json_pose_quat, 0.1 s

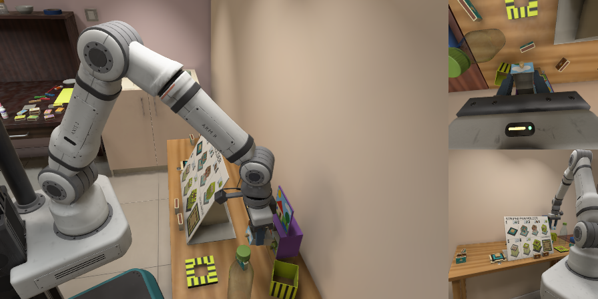R 438 -358 153, 9 -4 -100, 38 92 0, 41. Base. Camera 90 -715 734, 46 70 -55, 84 -54 3
{"arm": {"position": [0.438, -0.358, 0.153], "rotation": [0.046, 0.195, 0.980, -0.009], "gripper": 0.041}, "base": [0.000, 0.000, 0.000]}

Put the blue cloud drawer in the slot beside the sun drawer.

{"arm": {"position": [0.444, -0.360, 0.152], "rotation": [0.026, 0.195, 0.980, -0.007], "gripper": 0.039}}
